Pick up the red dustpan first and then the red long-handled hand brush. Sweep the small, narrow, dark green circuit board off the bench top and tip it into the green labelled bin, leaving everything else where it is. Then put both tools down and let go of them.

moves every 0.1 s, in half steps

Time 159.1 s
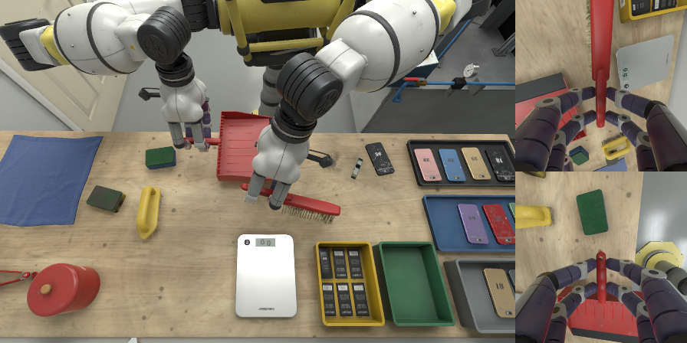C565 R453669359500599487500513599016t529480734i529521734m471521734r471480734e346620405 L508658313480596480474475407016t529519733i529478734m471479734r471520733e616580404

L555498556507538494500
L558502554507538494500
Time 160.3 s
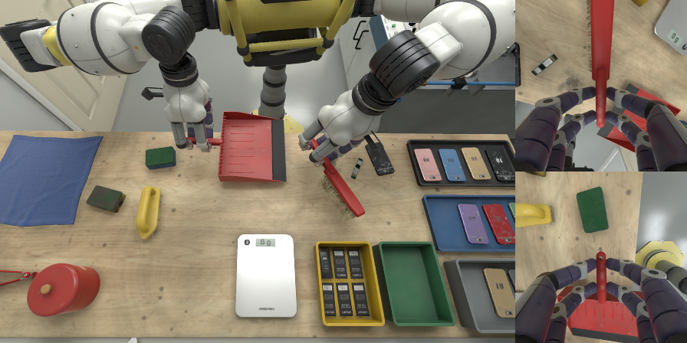C565 R456668358499599487501513599015t529480734i529521734m471521734r471480734e349618403 L551659345480598503410483459016t529520733i529478734m471479734r471520733e664587411

R569486484500502504500 L579502528505538493500e544516513
R579484484501502507500e584448445 L578502525504538495500e540518512
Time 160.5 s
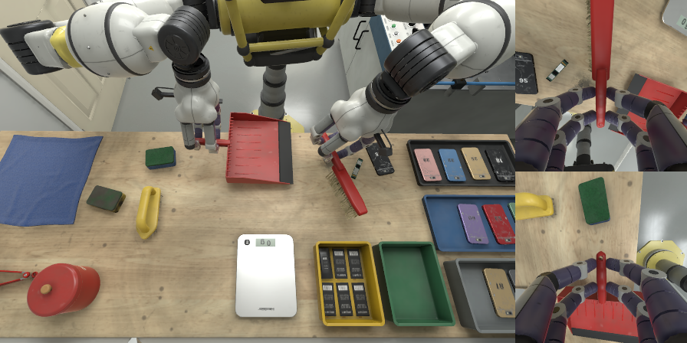C565 R463667357496599487501513599015t529480734i529521734m471521734r471480734e357615396 L560660348482598506405484472016t529520733i529478734m471479734r471520733e669589413

R587484483500502506500e592432453 L579504523504538495500e540518514
R587482483498502506500e591438461 L579502519503536493500
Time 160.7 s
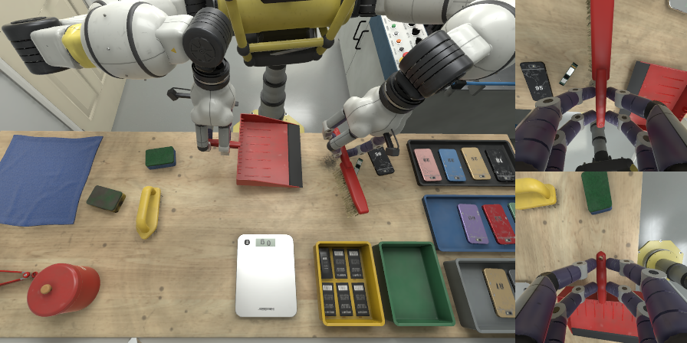C565 R472665355491599488502512599015t529480734i529521734m471521734r471480734e367607391 L569660351483598510402485486016t529520733i529478734m471479734r471520733e675591415

R585482482498502506500e594430471 L579500517503538493500
R583484481498502506500e593434477 L579502512502538494500
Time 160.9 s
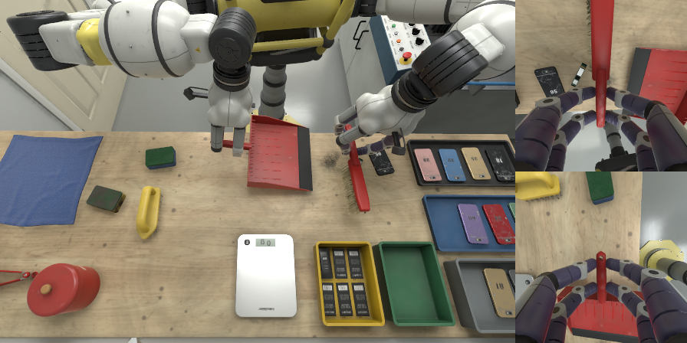C565 R479664354488599489502512599015t529480734i529521734m471521734r471480734e379599386 L575660352486598512401486496016t529520733i529478734m471479734r471520733e679593416

R585484482496502505500e596450476 L582502511502536494500
R582484483497502503500e591444487 L577500507500536494500
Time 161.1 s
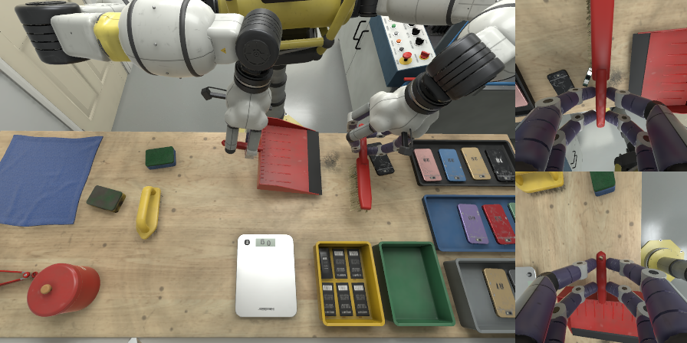C565 R491662351483598489503512599015t529480734i529521734m471521734r471480734e390593383 L587660354490598515402487514016t529520733i529478734m471479734r471520733e683595418

R578486484497502503500e591444493 L574500504500536494500
R567492488497502501500e572468492 L572506503502534494500
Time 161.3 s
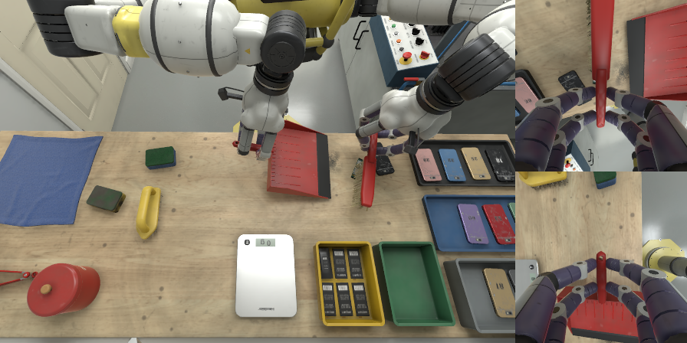C565 R499661349479597490504511599015t529480734i529521734m471521734r471480734e402587382 L595660355493598517405489528016t529520733i529478734m471479734r471520733e686597419

R549506490496500499500 L563512499502530494500
R523518492 L544526498500524496500
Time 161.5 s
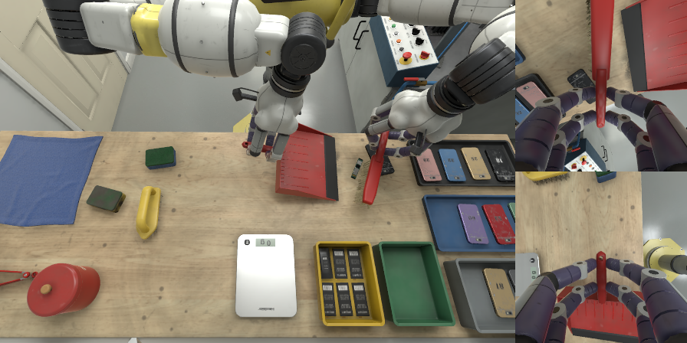C565 R505661348478597490504511599015t529480734i529521734m471521734r471480734e409585381 L601661355495598518408489537016t529520733i529478734m471479734r471520733e689599420

R507522499 L528536500500514496500i500539480m500538480r500467486
R500518500 L513540501500506496500
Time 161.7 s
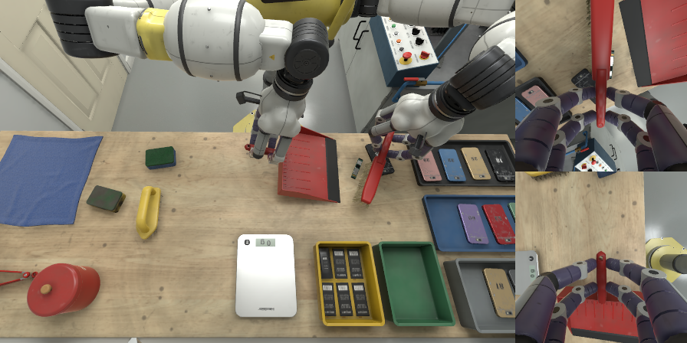C565 R506663348478597489504512599015t529480734i529521734m471521734r471480734e410587380 L605664355498598519411489544016t529520733i529478734m471479734r471520733e691602420

R498514499499500497500 L503530499499502497500
L500514500
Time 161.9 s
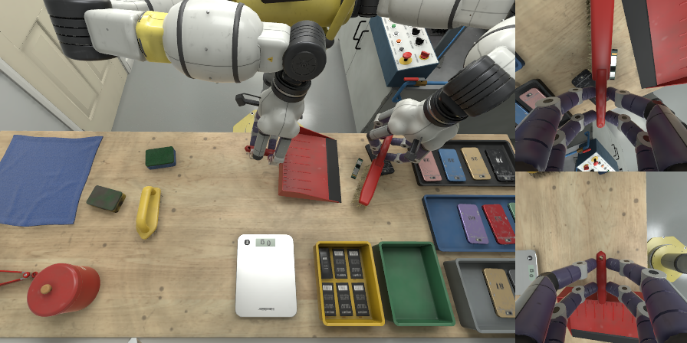C565 R507665347479597488504513599016t529480734i529521734m471521734r471480733e409588380 L607669355499598519411490545016t529520733i529478734m471479734r471520733e691603420

hold
hold
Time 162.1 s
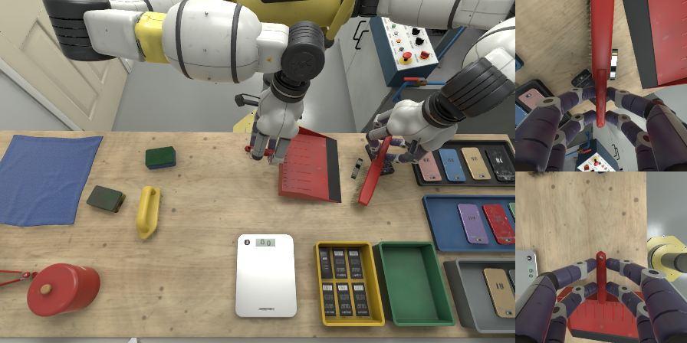C565 R506665347480597488504513599016t529480734i529521734m471521734r471480733e408588380 L607670355500598519412491546016t529520733i529478734m471479734r471520733e691603420

L500498500497500501500
L500500500
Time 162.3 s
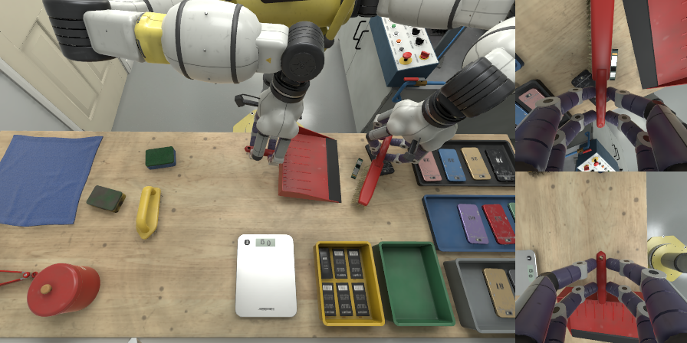C565 R506666347480597488504513599016t529480734i529521734m471521734r471480733e408588380 L607670355500598519411491546016t529520733i529478734m471479734r471520733e691603420

L497512503
L493526508
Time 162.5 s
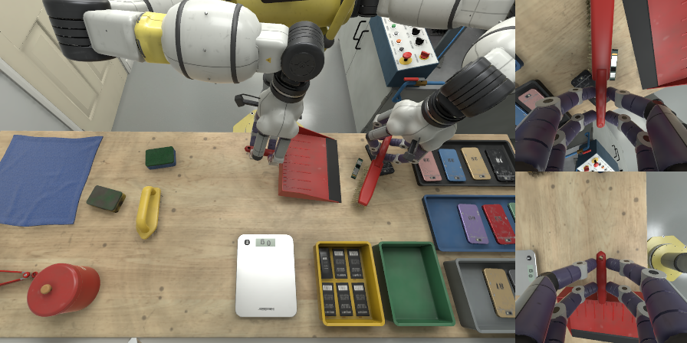C565 R506666348480597488504513599016t529480734i529521734m471521734r471480733e408588380 L606670355499598519412491546016t529520733i529478734m471479734r471520733e692604420

L493528519500498500500e506504502
L487520532500496500500e508500507
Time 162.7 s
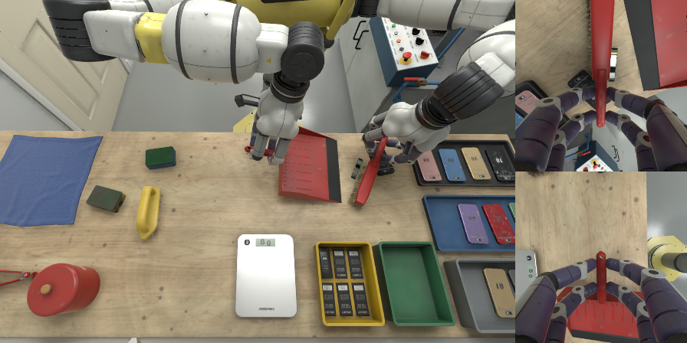C565 R506666347480597488504513599016t529480734i529521734m471521734r471480733e408588380 L605675357500598519411491545016t529520733i529478734m471479734r471521733e692605420

Rt500523490r500534484 L472508543500490500500e506496507
L455508549502482501500e499494502
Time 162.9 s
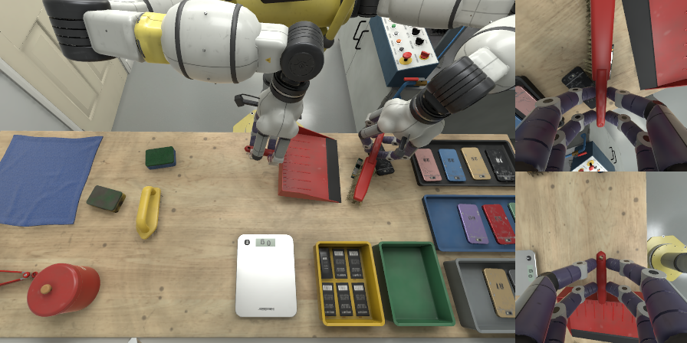C565 R506666348480597488504513599016t530480734i529521734m471521734r471480733e408588380 L604675360499598518410492543016t529520733i529479734m471479734r471520733e693604421

L442506543504472501500e489488496
L433504538504466501500e480488490
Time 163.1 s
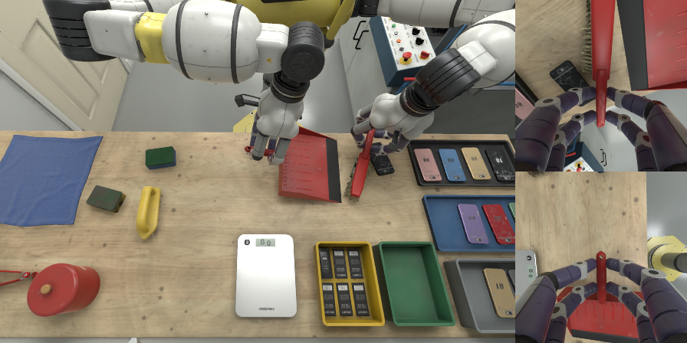C565 R506666348480597488504513599016t530480734i529521734m471521734r471480733e408588380 L596675366497599517406492533016t529520733i529479734m471479734r471521733e693602422

L430502535506464502500e477484488
L429504532506468502500e475484488
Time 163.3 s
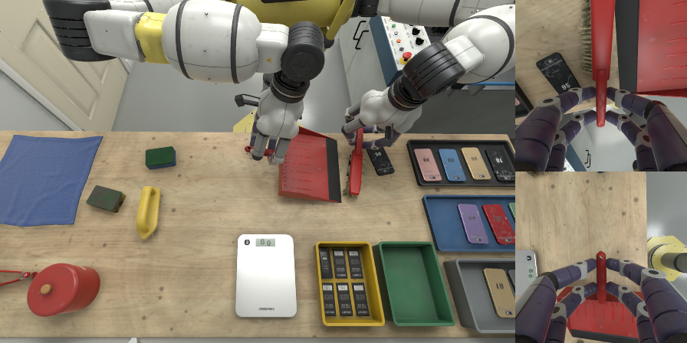C565 R506666348480597488504513599016t530480734i529521734m471521734r471480733e408588380 L588676370495599516402492519016t529520733i529479734m471479734r471521733e690600421

L423502525505476504500e465486480
L415498520505486504500e452488470
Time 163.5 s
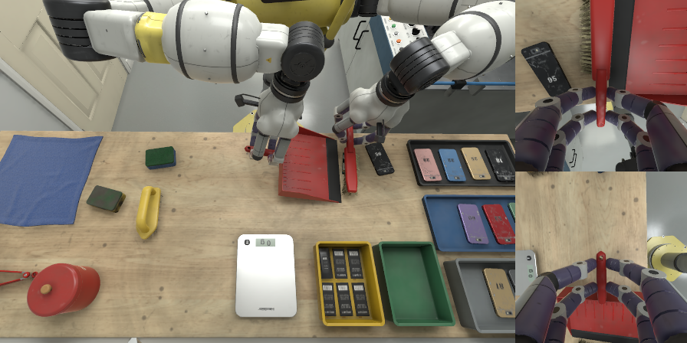C565 R506666348479597488504513599016t530480734i529521734m471521734r471480733e408588380 L580676372493599516401492509016t529520733i529479734m471479734r471521733e687597419

L408492515e441486465
L404486513503498503500e432486464
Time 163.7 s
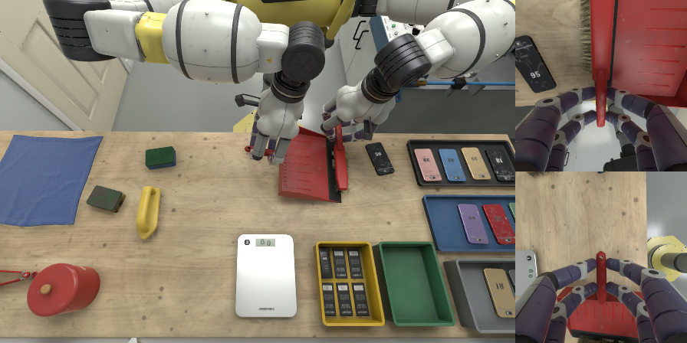C565 R506666348479597489504513599016t530480734i529521734m471521734r471480733e408588380 L570675374493598516400492505016t529520733i529478734m471479734r471521734e680595416

L413484513e439488469
L431486511e450490475
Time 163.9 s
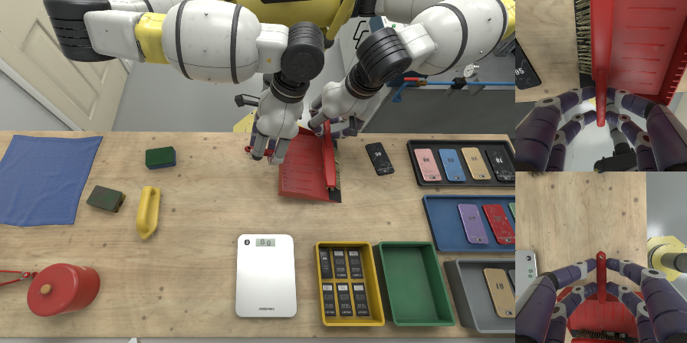C565 R506666348480597489504513599016t530480734i529521734m471521734r471480733e408588380 L560672376493599516400493504016t529520733i529479734m471479734r471521734e672592413

L466482504e477496488
Ri500461480m500461480 L502476501502502505500e506502502
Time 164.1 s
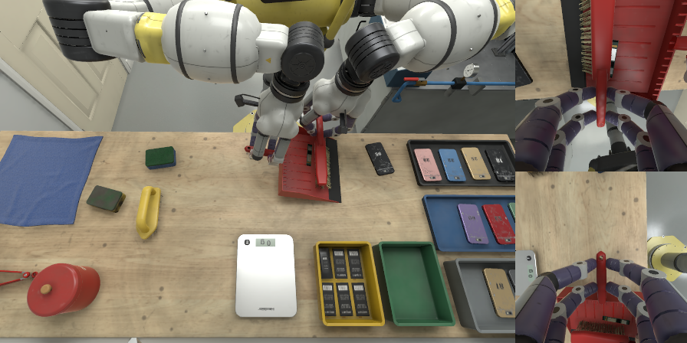C565 R506666347480597488504513599016t530480734i529521734m471521734r471480733e408588380 L555671376494599516400493505016t529520733i529479734m471479734r471521734e668591411

L529466499e526496517
R502500501 L545454494499498504500
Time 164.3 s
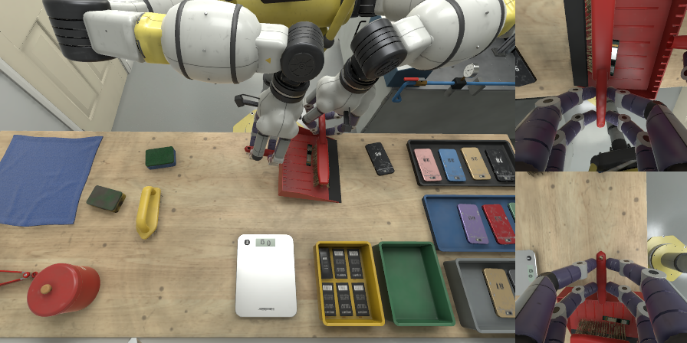C565 R506666347480597488504513599016t530480734i529521734m471521734r471480733e408588380 L557668376493598517400492505016t529520733i529479734m471479734r471521733e671590413

L561454488497496503500
L575464485497494501500
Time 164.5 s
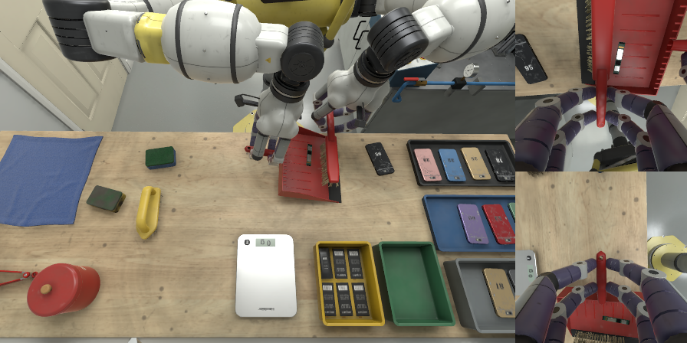C565 R506666348480597488504513599016t530480734i529521734m471521734r471480733e408588380 L565662375491598516401490504016t529520733i529479734m471479734r471521733e676590417

L585474482500490500500
L590476480501488498500e552502538
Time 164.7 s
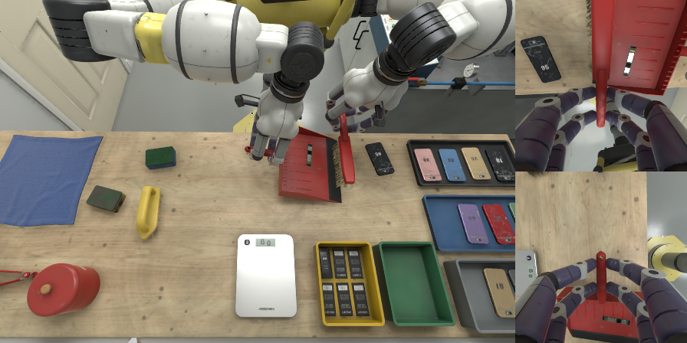C565 R506666347480597488504513599016t530480734i529521734m471521734r471480733e408588380 L574659373490598515401489500016t529520733i529479734m471479734r471521733e683591420

L592480479499490497500e547500538
L591480478499490497500e544502535
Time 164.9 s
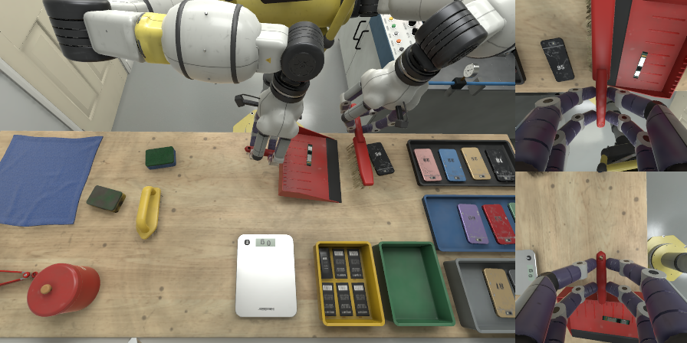C565 R506666348480597488504513599016t530480734i529521734m471521734r471480733e408588380 L584657371489598515401489496016t529520733i529479734m471479734r471521733e689591425

L590480480499490497500e540504533
L583482481499490497500e535502531
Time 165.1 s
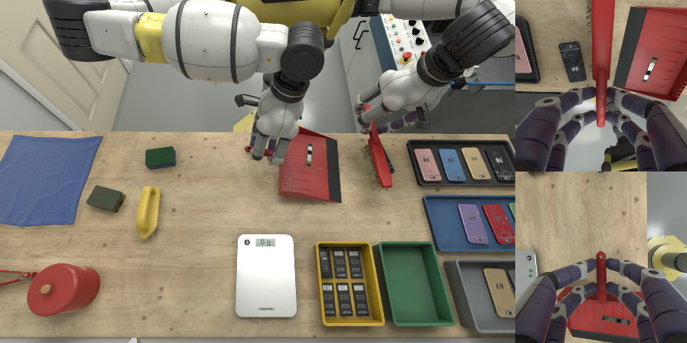C565 R507666347480597488504513599016t530480734i529521734m471521734r471480733e408588380 L594655368488598515401489492016t529520733i529479734m471479734r471521733e694593429

L562486486
L538490491497496497500
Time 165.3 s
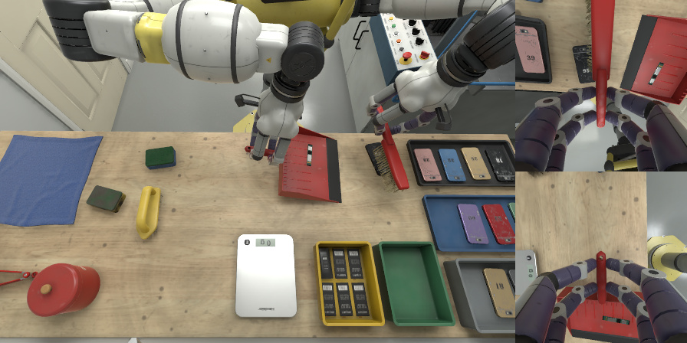C565 R507666348480597488504513599016t530480734i529521734m471521734r471480733e408588380 L601653367487598515401488489016t529520733i529479734m471479734r471521733e698593432

L517496496
L505498498
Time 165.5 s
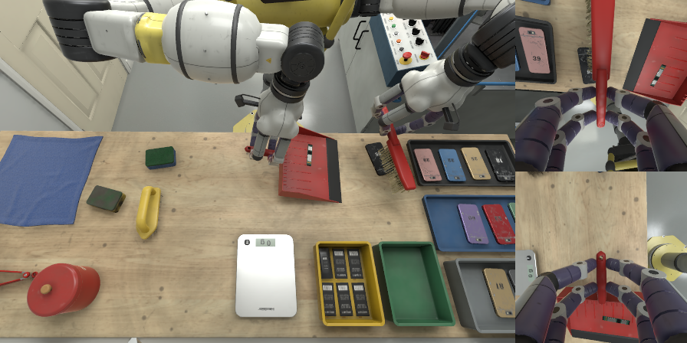C565 R507666348480597488504513599016t530480734i529521734m471521734r471480733e408588380 L604653366487598515401489488016t529520733i529479734m471479734r471521733e699594433

hold
hold
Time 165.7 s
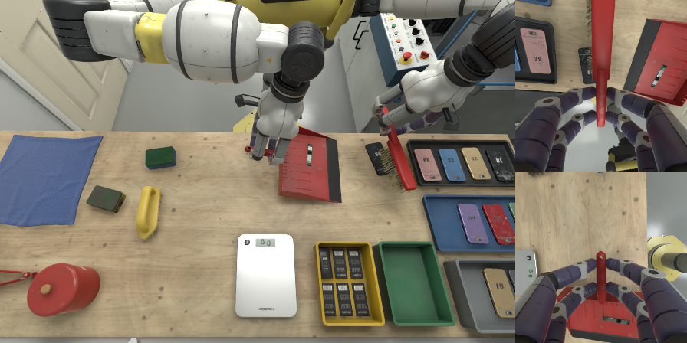C565 R507666348480597488504513599016t530480734i529521734m471521734r471480733e408588380 L604653366488598514401489488016t529520733i529479734m471479734r471521733e699594433

R494498498498500495500 L500498500499500497500
R490498494498500488500
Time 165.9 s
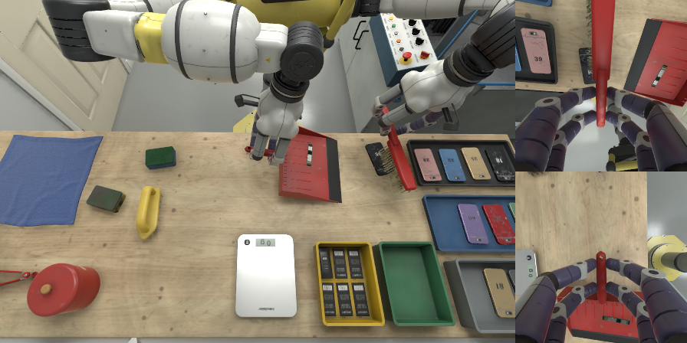C565 R506666347481597488504513599015t529480734i529521734m471521734r471480734e406588380 L604653366489598515401490488016t529520733i529479734m471479734r471521733e698593432

R482496491497500480500e438512514
R480494486494500472500
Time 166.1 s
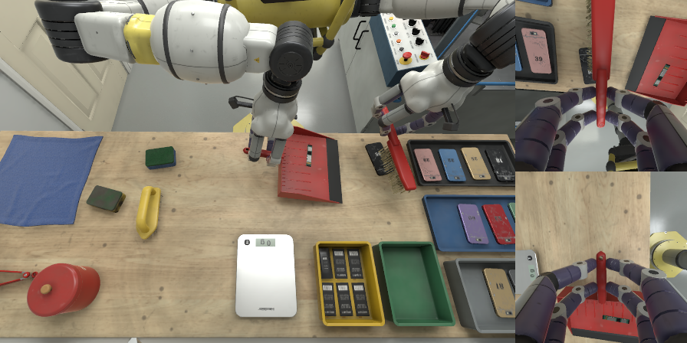C565 R505666346487598487505514599015t529480734i529521734m471521734r471480734e401590381 L604653366489598515401491488016t529520733i529479734m471479734r471521733e698593432

R480492479492500467500
R484492470491500464500 L497498501
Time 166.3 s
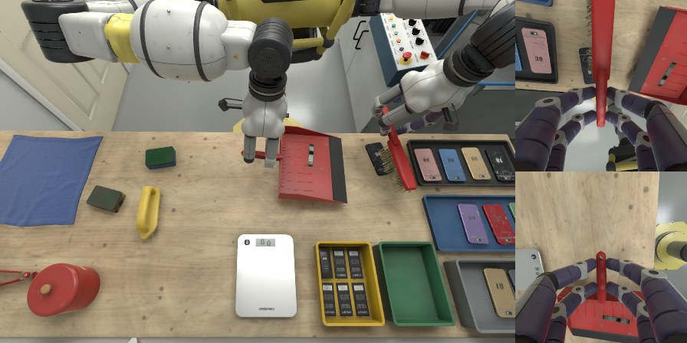C565 R503665344498599484507517598015t530480734i529521734m471521734r471480734e391593383 L604653366489598515401490488016t529520733i529479734m471479734r471521733e698593432

R494486450485500468500
R503478434480502470500e445528519
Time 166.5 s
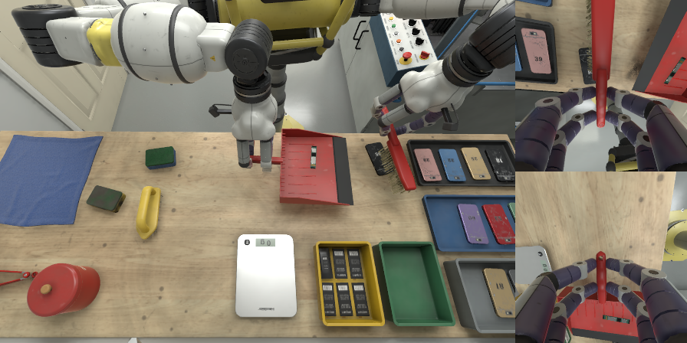C565 R503665340507598480508519598015t529480734i529521734m471521734r471480734e382598385 L604653366489598515401490488016t529520733i529479734m471479734r471521733e698593432

R510476422475506475500e464518514
R513474413472506478500e475514509
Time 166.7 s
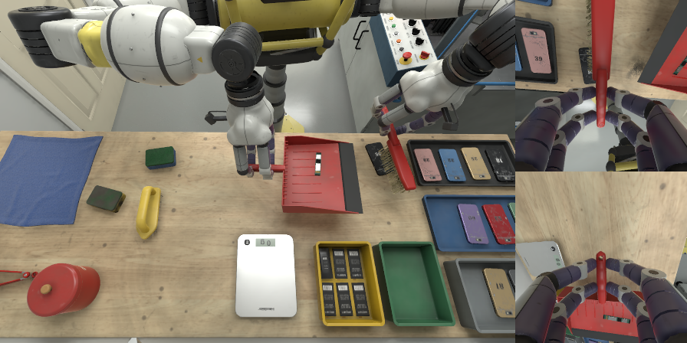C565 R504662332515595473511526596015t529480734i529521734m471521734r471480734e379599387 L604653366489598515401491488016t529520733i529479734m471479734r471521733e698593432

R516472405470506479500e478516506
R517474408468506478500e481518503
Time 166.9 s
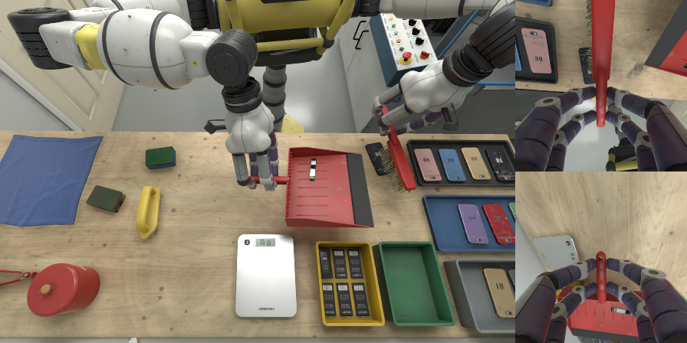C565 R506660322520591463515534593015t529480734i529521734m471521734r471480734e378600387 L604653366489598515401491488016t529520733i529479734m471479734r471521733e698593432

R519474409466506482500e492514499
R520472413467504491500e507504494 Lm500539480
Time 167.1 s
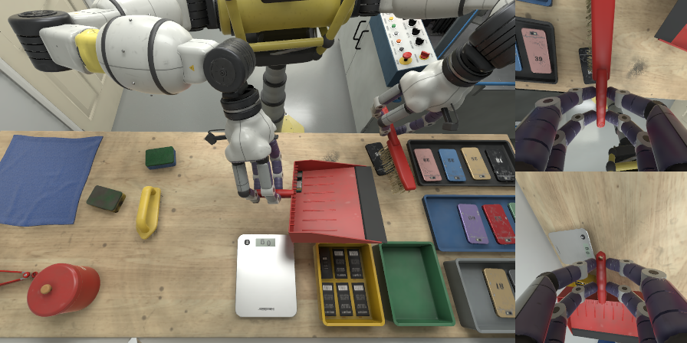C565 R509656308524584451521545587015t529480734i529521734m471521734r471480734e378601386 L604653366489598515401491488016t529520733i529479734m471479734r471521733e698593432

R521468416466504499500
R525464417463506507500
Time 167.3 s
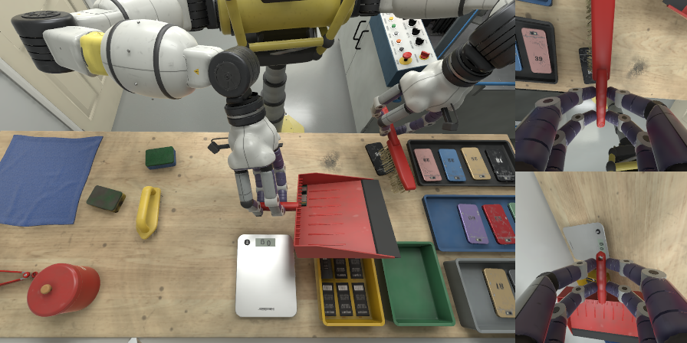C565 R511653298523578442521555581015t529480734i529521734m471521734r471480734e381601385 L604653366489598515401491488016t529520733i529479734m471480734r471521733e698593432

R527466422463506511500
R530466426464506514500e559476483
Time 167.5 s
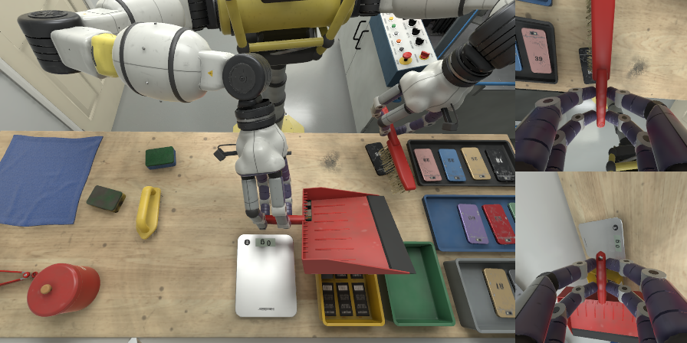C565 R513649289517571432519565573015t529480734i529521734m471521734r471480734e387599382 L604653366489598515401491488016t529520733i529479734m471480734r471521733e698593432

R530468430464506514500e562476484
R531468433462506513500e565482483
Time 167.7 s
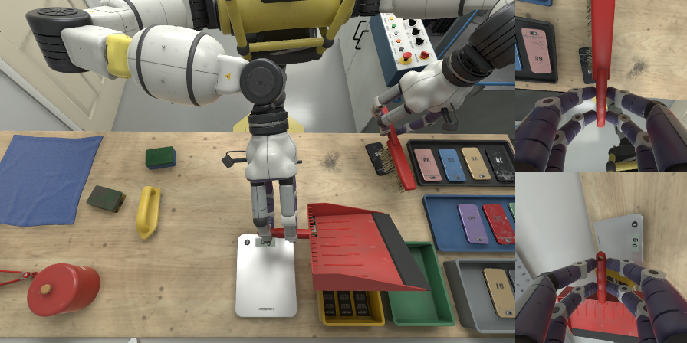C565 R515647282513566426517572567015t529480734i529521734m471521734r471480734e394596380 L604653366489598515401491488016t529520733i529479734m471480734r471521733e698593432

R533472438464504514500
R535474439464504514500
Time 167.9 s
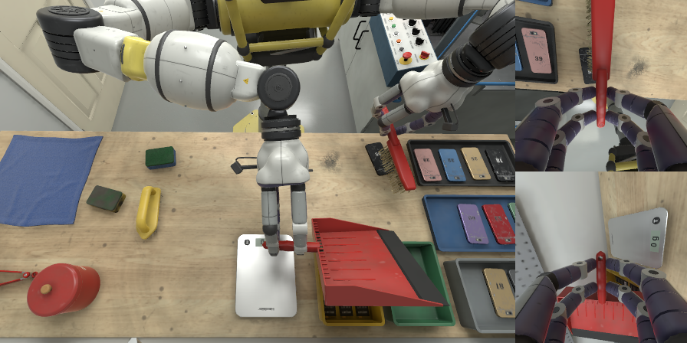C565 R519643274508557418513581558015t529480734i529521734m471521734r471480734e402594378 L604653366489598515401491488016t529520733i529479734m471480734r471521733e698593432

R536478443466504514500
R535482450467504513500
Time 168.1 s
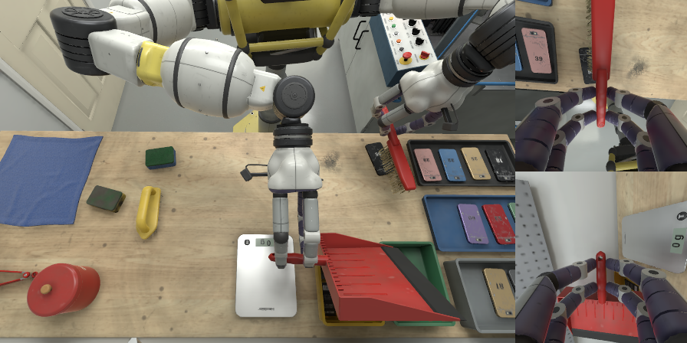C565 R522641267503548412508587548015t529480734i529521734m471521734r471480734e410594376 L604653366489598515401491488016t529520733i529479734m471480734r471521733e698593432

R527484464473504509500
R517490479481502503500
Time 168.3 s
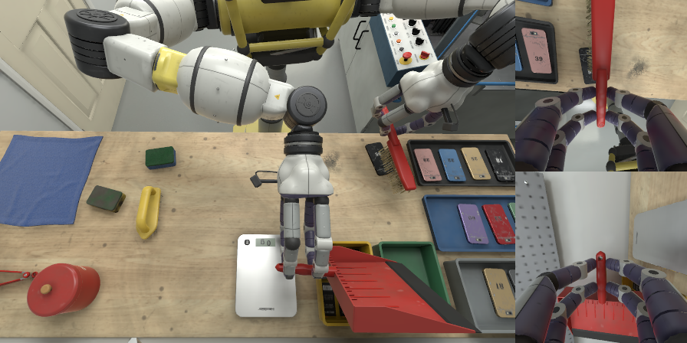C565 R526639261498538407503593537015t529480734i529521734m471521734r471480734e416594375 L604653366489598515401491488016t529520733i529479734m471480734r471521733e698593432

R507492488489500500500
hold
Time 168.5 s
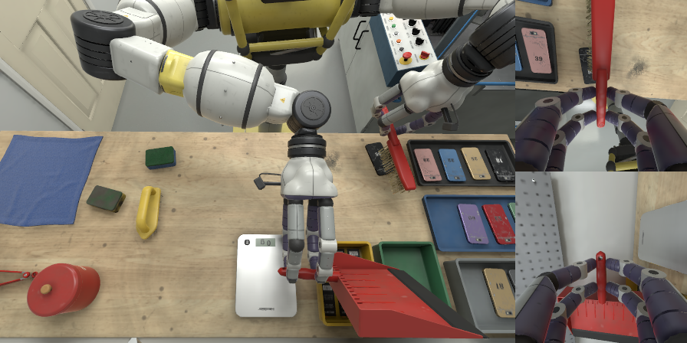C565 R527638259497534406502594534015t529480734i529521734m471521734r471480734e418594374 L604653366489598515401491488016t529520733i529479734m471480734r471521733e698593432

hold
hold
